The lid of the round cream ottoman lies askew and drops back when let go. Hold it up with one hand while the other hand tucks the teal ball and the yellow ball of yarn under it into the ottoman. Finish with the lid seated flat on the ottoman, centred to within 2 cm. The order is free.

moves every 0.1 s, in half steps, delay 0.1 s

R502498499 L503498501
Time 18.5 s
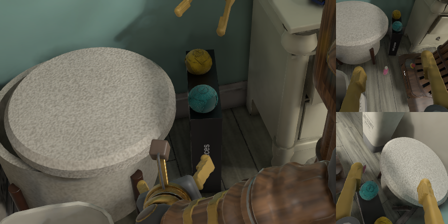C546 R503678494447554434417486554100e520579505 L489670379505556583593467516100e541586314

R503504501 L503504501
R503518501e493524493 L503518501e485536509
R503534501e493540493 L503532501e486552508
R503540501e494546490 L502540499e486560508
R503532501e495538489 L502532499e487552510
Le487536510
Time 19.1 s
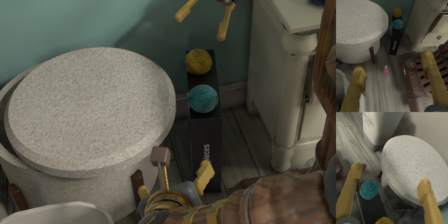C546 R503683494448554434417486554100e519584505 L489675379505556583593467516100e540591314

hold
hold
hold
R506524487510504501500 L498514513501502513500
R510546478520510502500 L492528526505502527500
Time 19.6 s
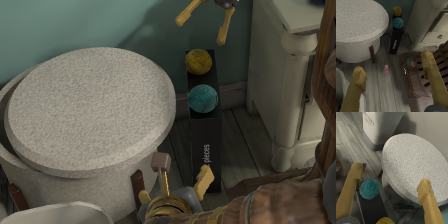C546 R503685494447554434417486554100e520586505 L489677379505556583593467516100e541593314

R510566475524516493500 L488542538507504538500
R508574483523520484500 L486546542507504545500
R509568492518520480500 L486550546505504546500
R512558497513518483500 L484550547504504549500
R512536500507512489500 L485548549501502548500
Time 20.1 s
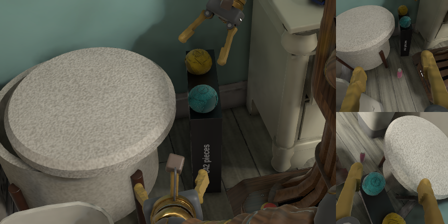C546 R504698490445565448422483561100e515591502 L486686386494553585599491513100e539603311

L488548549500502549500
R503504501501502497500 L489548551498502550500
L490546553497502549500
L491546555495500550500
L492544556494500548500
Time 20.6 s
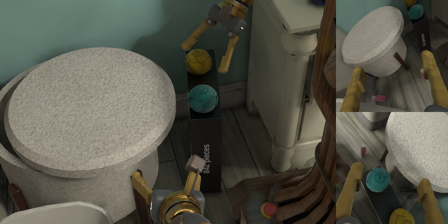C546 R505702490446570453425485564100e514594501 L483696397478547585596527510100e538622307

L492542556491500547500
L493540558490498548500
L494538560487498548500
L497538560484496547500
L498534562483496545500
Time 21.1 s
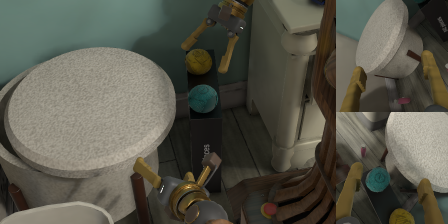C546 R505702490446570453425485564100e514594501 L481706409462542582580559507100e541646309

L499532564480494545500
L501528563479492543500
L502526564477492542500
L504522563476492541500
L505520565473490540500
